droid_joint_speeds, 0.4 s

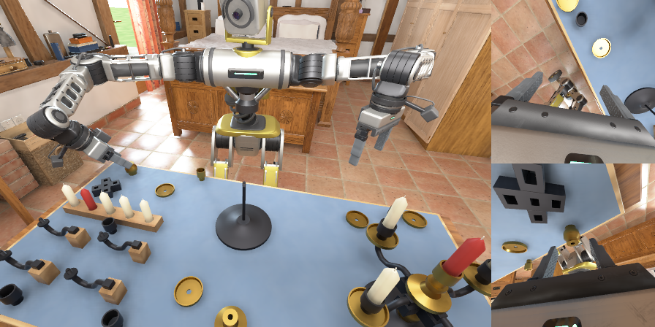R joints 97 70 -106 88 120 -102 53, 347 -363 75, -47 33 -82, -58 -81 1, 60. L joints 123 74 -110 114 -77 97 -100, 370 341 166, 0 0 -100, 66 -75 0, 110. Torso joints 352. Base. Camera 895 63 488, -81 -6 -59, -8 100 1

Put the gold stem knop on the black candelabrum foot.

[-0.17, 0.03, -0.04, 0.13, -0.06, 0.23, 0.00, 0.45, 0.00, 0.00, 0.00, 0.00, 0.00, 0.00, 0.00, 0.00, 0.000, 0.000, 0.000, 0.000]
